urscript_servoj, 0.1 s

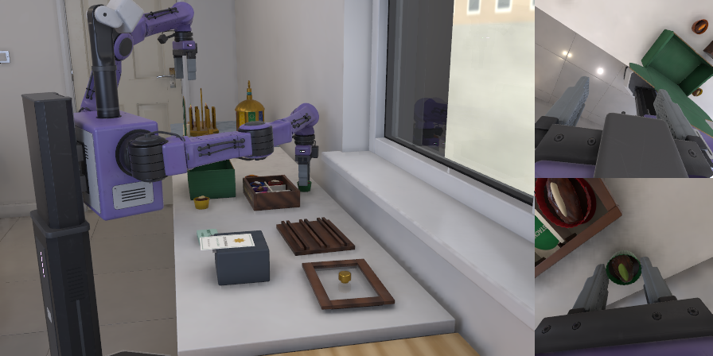R joints 93 11 89 47 56 112 -137, 648 -101 39, 0 1 -100, 69 72 0, 47. L joints 169 -14 -32 78 61 -124 16, 441 333 369, 0 0 -100, 0 -100 0, 94. Torso joints 603. Base. Camera -405 -1520 509, 52 81 -25, 84 -54 -2
servoj([1.6264, 0.1943, 1.5588, 0.8158, 0.9771, 1.9579, -2.3943]) # right
rq_move(129) # right
servoj([2.9572, -0.2374, -0.5514, 1.3570, 1.0560, -2.1626, 0.2824]) # left
rq_move(0) # left
set_torso([0.603])
set_base([0.000, 0.000, 0.0000])

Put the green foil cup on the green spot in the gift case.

servoj([1.6772, 0.1901, 1.5765, 0.8085, 0.9522, 2.0367, -2.4367]) # right
rq_move(133) # right
servoj([2.9581, -0.2378, -0.5516, 1.3583, 1.0557, -2.1621, 0.2817]) # left
set_base([0.000, 0.000, 0.0001])
